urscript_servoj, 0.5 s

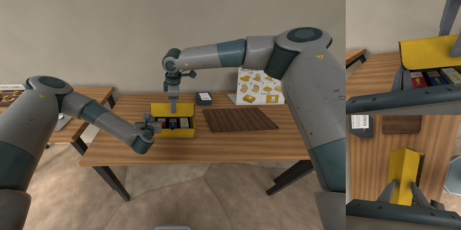R joints 112 13 -107 90 -81 76 -16, 664 -4 194, 22 -1 -97, -97 1 -22, 53. L joints 98 25 -128 129 6 -96 126, 668 123 121, 96 2 -29, 3 -100 3, 2. Torso joints 609. Base. Head 0 39. Camera 141 0 565, 77 0 -64, 0 -100 0
servoj([1.9618, 0.2342, -1.8617, 1.5707, -1.4115, 1.3281, -0.2714]) # right
rq_move(150) # right
servoj([1.7066, 0.4385, -2.2285, 2.2535, 0.1009, -1.6778, 2.2052]) # left
rq_move(250) # left
set_torso([0.609])
set_base([0.000, 0.000, 0.0000])
set_head([-0.0008, 0.6848])

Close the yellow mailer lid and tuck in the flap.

servoj([2.0141, 0.2517, -1.9510, 1.8020, -1.7259, 1.2030, 0.0281]) # right
rq_move(162) # right
servoj([1.7106, 0.4425, -2.2229, 2.2551, 0.1107, -1.6691, 2.2054]) # left
rq_move(249) # left
set_torso([0.608])
set_head([-0.0024, 0.6858])
